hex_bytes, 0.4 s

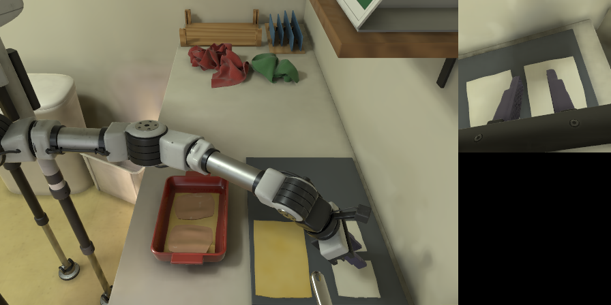R 268 662 447, 67 75 -3, -4 0 -100, 33. Base. Camera 1604, 0 65 76, 100 0 0

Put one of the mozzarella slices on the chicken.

70D8049348128027EBB28800800800
